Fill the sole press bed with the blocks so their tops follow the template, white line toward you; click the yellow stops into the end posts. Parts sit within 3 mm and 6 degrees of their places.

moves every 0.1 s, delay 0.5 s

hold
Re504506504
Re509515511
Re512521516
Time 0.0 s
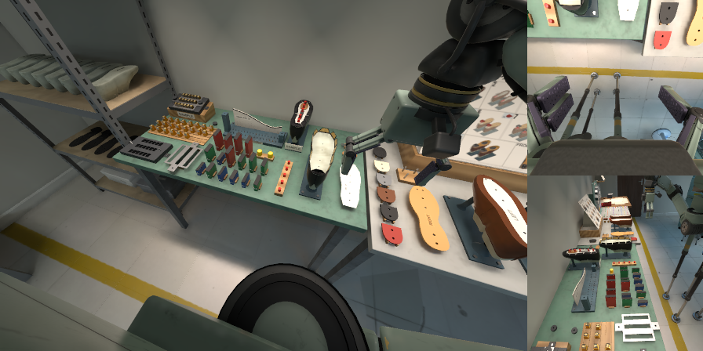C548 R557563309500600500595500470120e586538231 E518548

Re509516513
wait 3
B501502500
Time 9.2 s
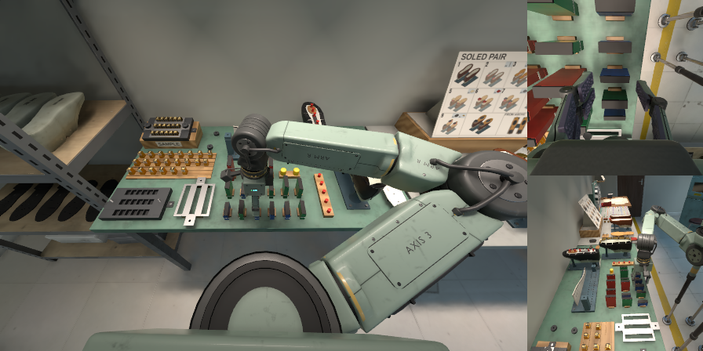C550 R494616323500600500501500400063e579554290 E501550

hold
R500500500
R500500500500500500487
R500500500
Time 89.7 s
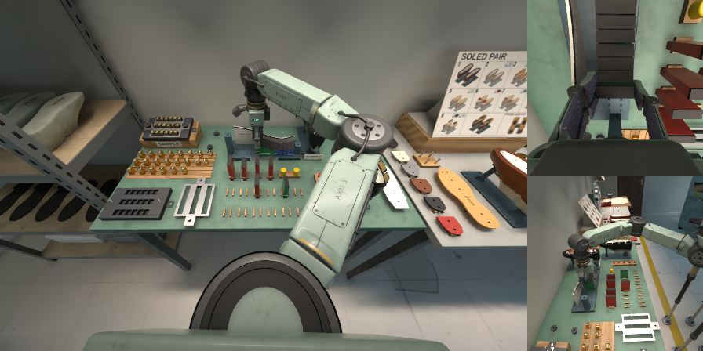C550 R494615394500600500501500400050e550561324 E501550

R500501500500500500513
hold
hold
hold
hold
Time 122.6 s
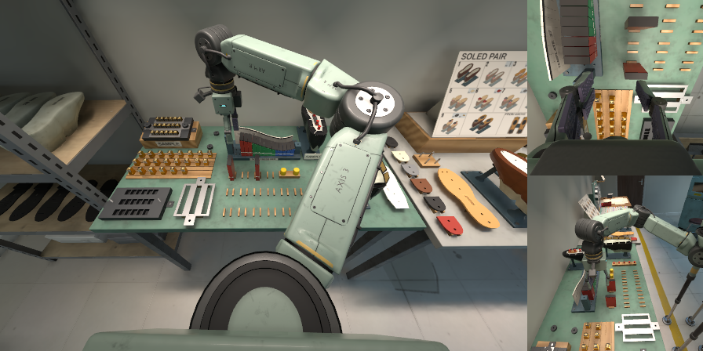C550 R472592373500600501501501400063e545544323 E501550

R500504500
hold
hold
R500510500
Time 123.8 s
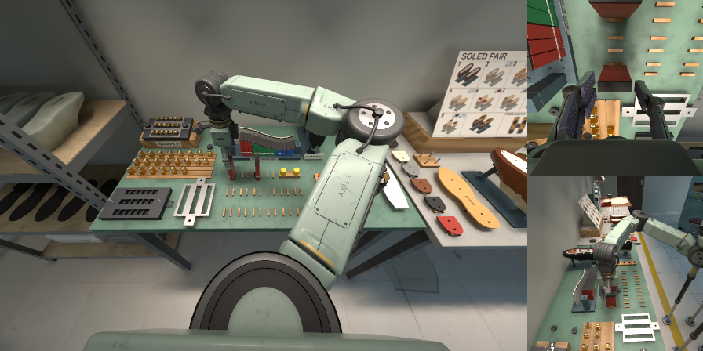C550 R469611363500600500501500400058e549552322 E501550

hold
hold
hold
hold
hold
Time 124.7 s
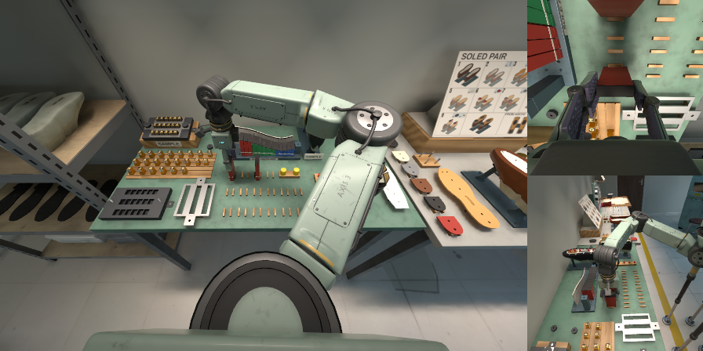C550 R469614363500600500501500400050e550553323 E501550

R502453519
R502456527
R503461533
R504464539
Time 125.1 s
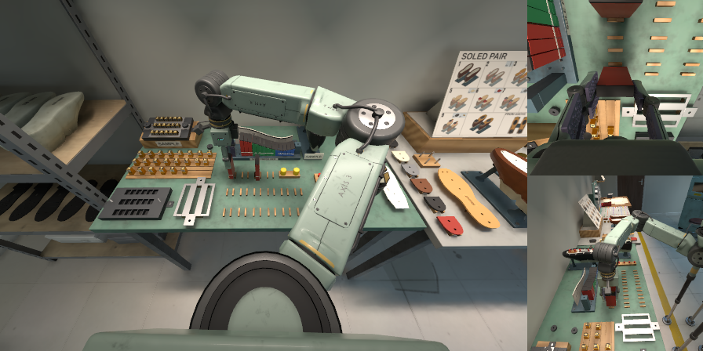C550 R469609364500600500501500400050e549552322 E501550

R505474542
R506487545
R505508536
R502533519
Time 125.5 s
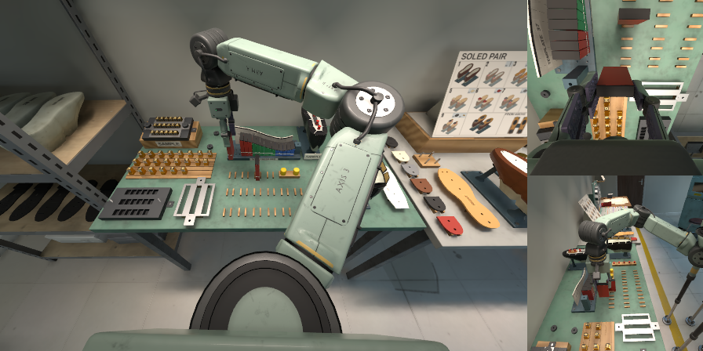C550 R470590373500600500501500400050e545544322 E501550

R500546505
R500543500
R501533500
R500521500
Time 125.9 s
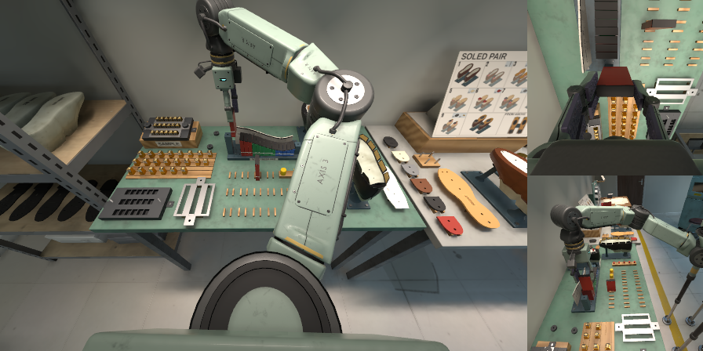C550 R472581391500600499501499400050e533542327 E501550

R500511500
R500504499
hold
R500499500
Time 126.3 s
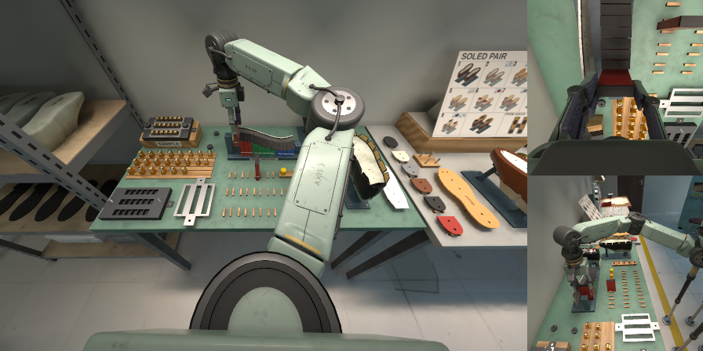C550 R472599394500600500501500400050e534549330 E501550

hold
R501501500
R502504500
R503506500
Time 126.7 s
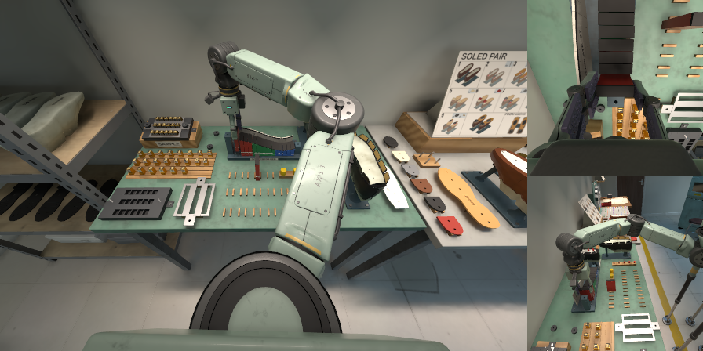C550 R472603394500600500501500400050e535552330 E501550

R503506500
R502506500
R501506499
R500506499
R500506500
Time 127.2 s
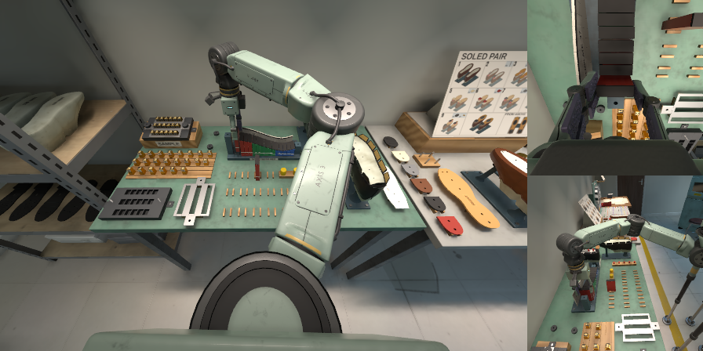C550 R473604394500600500501500400050e536553330 E501550

R500505500
R500504500
R500503500
hold
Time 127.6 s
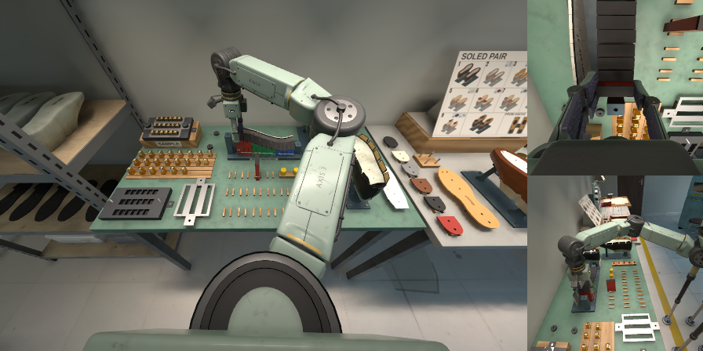C550 R474607394500600500501500400050e537554330 E501550

hold
R500500500500500500513
hold
hold
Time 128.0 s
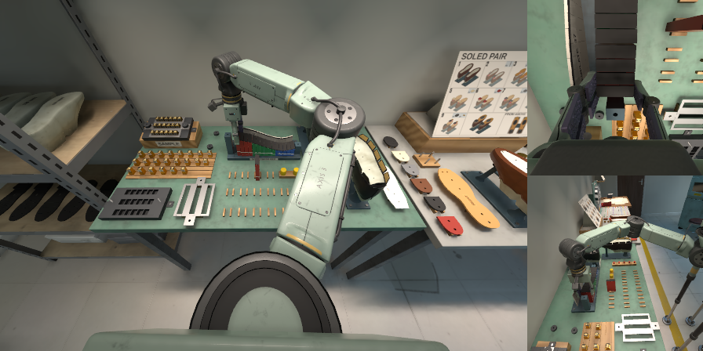C550 R474609394500600500501500400050e537555330 E501550

hold
hold
hold
R500499500
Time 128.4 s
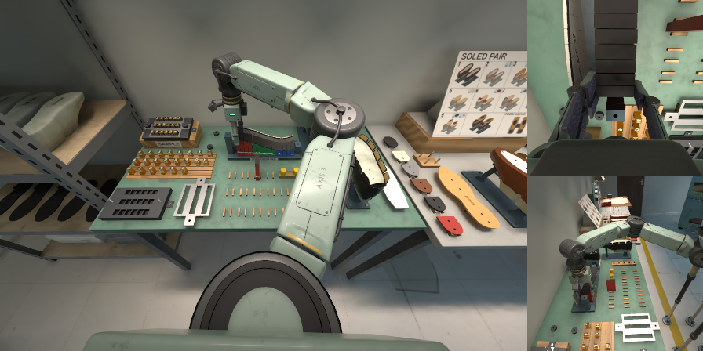C550 R474610394500600500501500400051e537555330 E501550

R500491500
R500480500
R501468499
R503462495
R510470483
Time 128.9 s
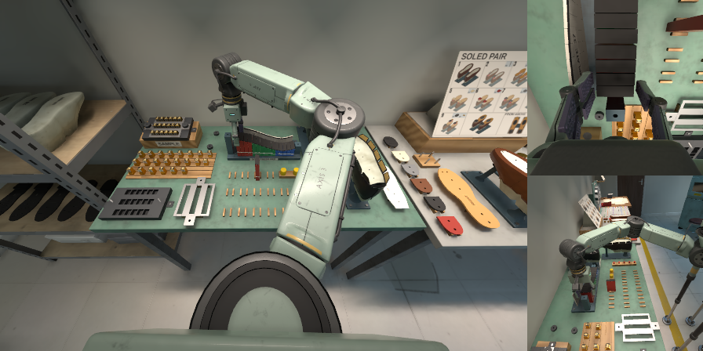C550 R474610394500600500501500400063e537555330 E501550

R519483471
R525496465
R525505463
R524511463
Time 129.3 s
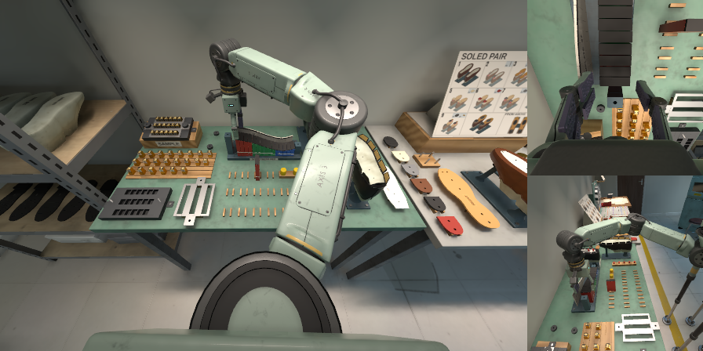C550 R474599394500600500501500400063e536552329 E501550

R524515464
R521517469
R516517476
R510514485
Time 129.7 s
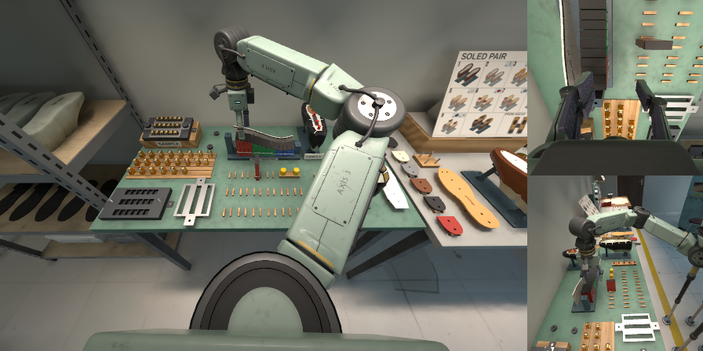C550 R482593381500600501501501400063e546546322 E501550

R505511492
hold
hold
R500500500
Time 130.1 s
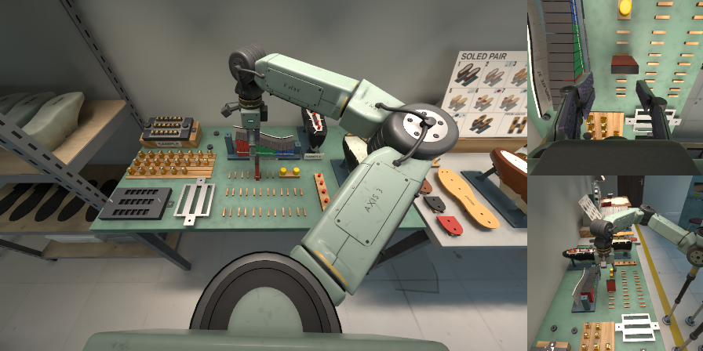C550 R492599367500600501501501400063e561548312 E501550

hold
R500502500
R500511500
R499520500500500500495
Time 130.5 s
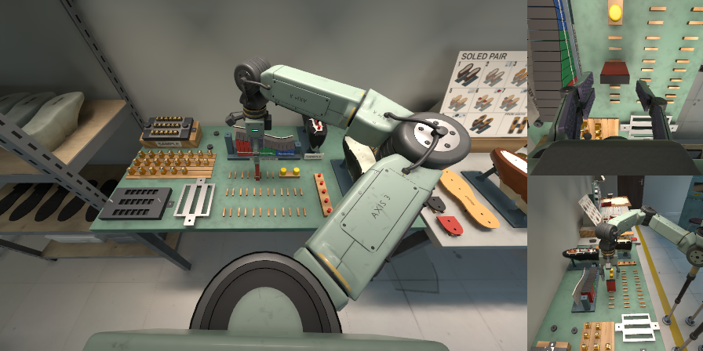C550 R494603364500600500501500400063e565550308 E501550

R500522501
R500518500
R500511500
R500505500
hold
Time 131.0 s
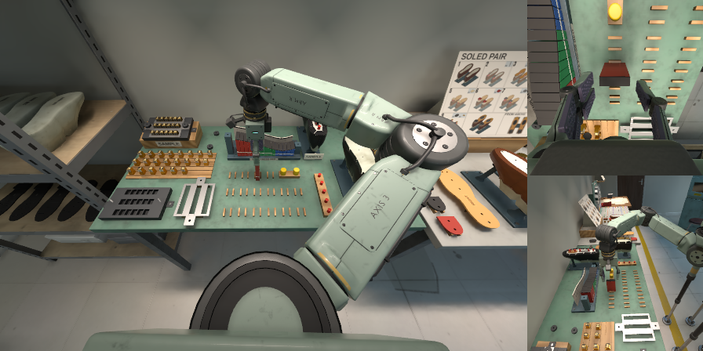C550 R494606364500600500501500400063e565551309 E501550

hold
R500500500500500500487
hold
hold
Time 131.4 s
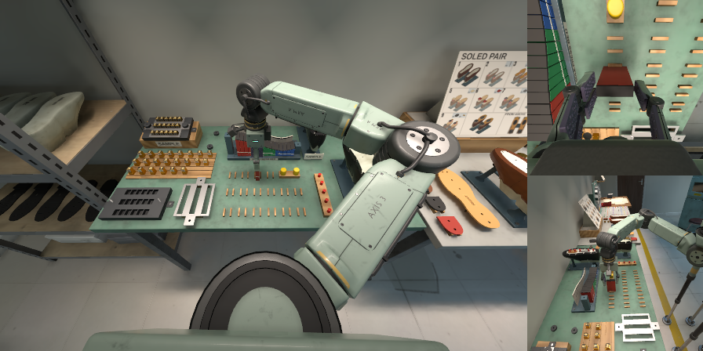C550 R494613364500600500501500400058e566555309 E501550

hold
hold
hold
R500498500
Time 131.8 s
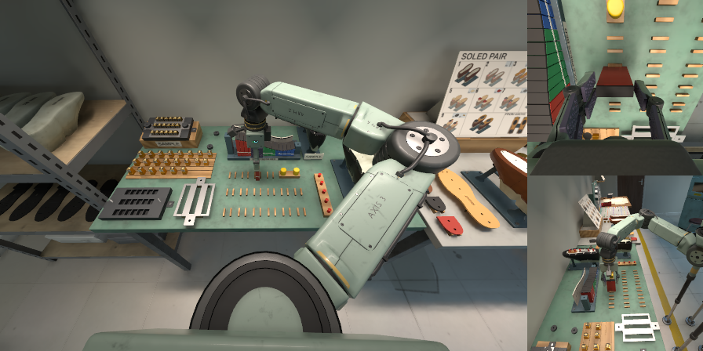C550 R494613364500600500501500400055e566555309 E501550

R500489501
R498478502
R493466508
R488457515
R484457521
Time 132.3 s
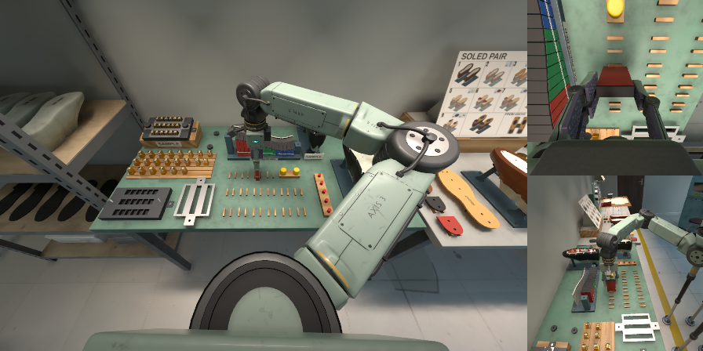C550 R494613364500600500501500400050e566555309 E501550

R480460525
R476464528
R474467531
R473473533
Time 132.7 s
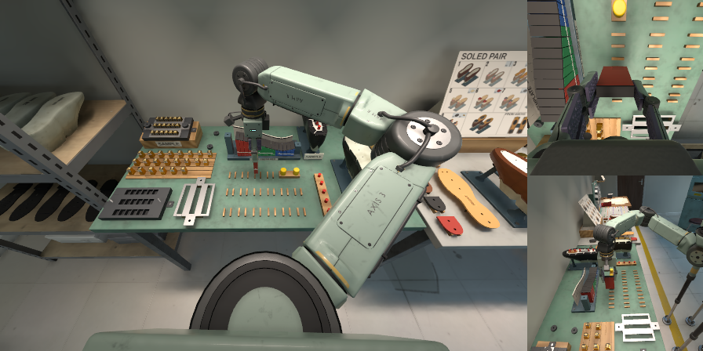C550 R492602366500600500501500400050e563551310 E501550

R473479534
R475493531
R480506524
R489513514
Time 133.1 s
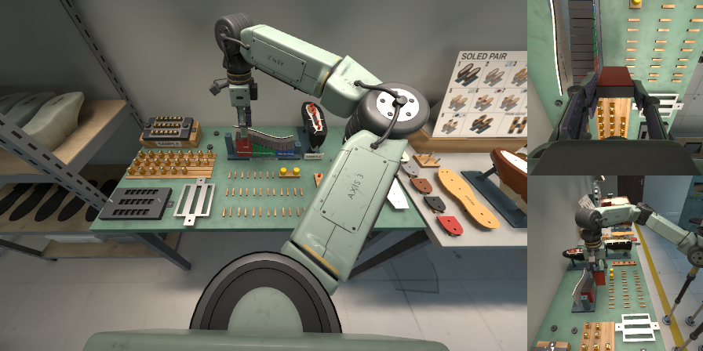C550 R482585378500600499501499400050e551543318 E501550

R496513506
R500507502
R501502500
hold
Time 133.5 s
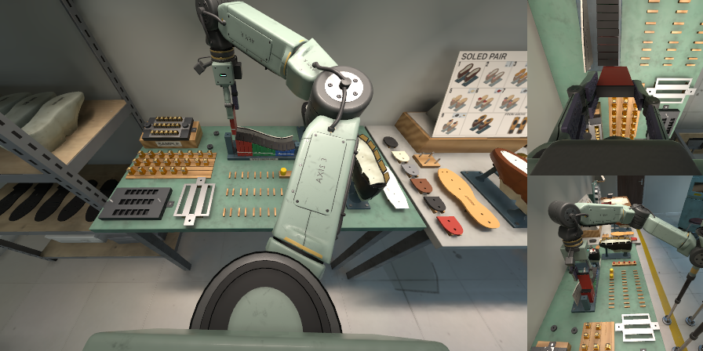C550 R471578391500600499502499400050e532540327 E501550

hold
R500502501
R500504501
R500508501
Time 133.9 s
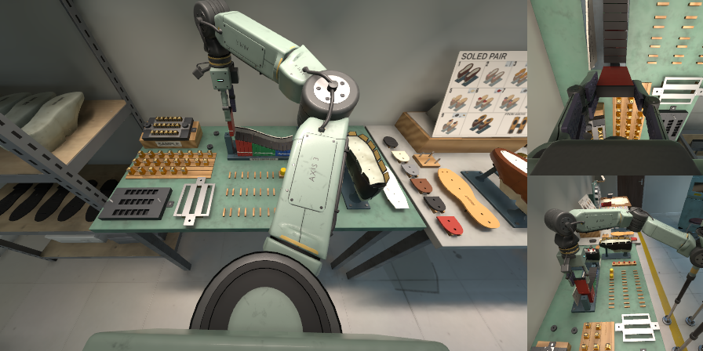C550 R469583394500600500501500400050e529543329 E501550

R500511500
R500517500
R500522500
R500526500
R500525500
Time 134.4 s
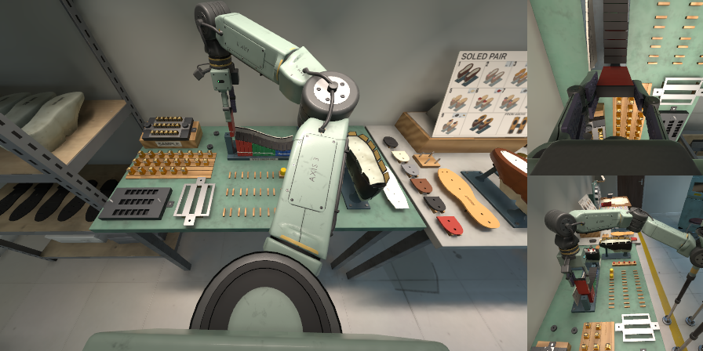C550 R469584394500600500501500400050e529543329 E501550

R500523500
R500519500
R501514500
R501509500
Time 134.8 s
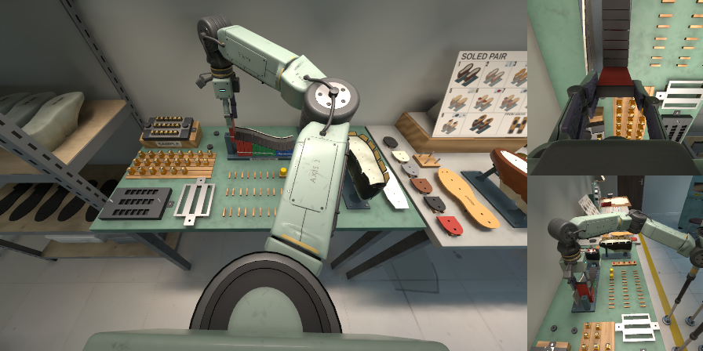C550 R469591394500600500501500400050e531547330 E501550

R501506499
R501506499
R500506499
R500505500
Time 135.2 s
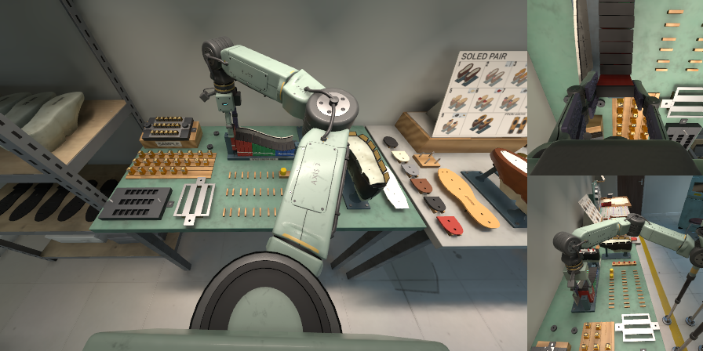C550 R469601394500600500502500400050e533551331 E501550

R500505500
R500506500
R500505500
R500504500
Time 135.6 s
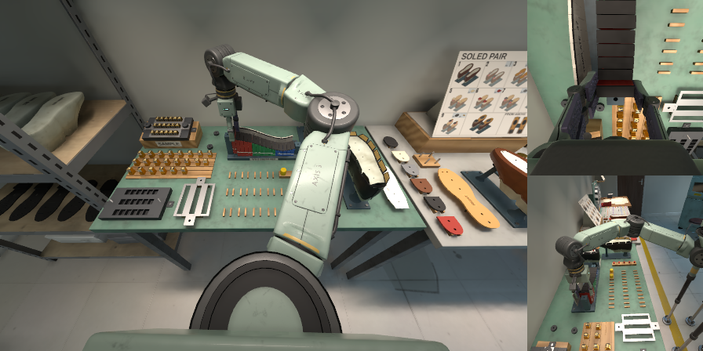C550 R470605394500600500501500400050e534553331 E501550

hold
hold
R500500500500500500513
hold
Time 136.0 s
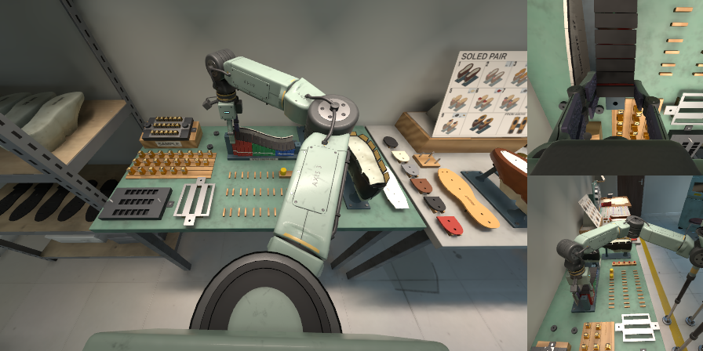C550 R470608394500600500501500400050e534554331 E501550

hold
hold
hold
hold
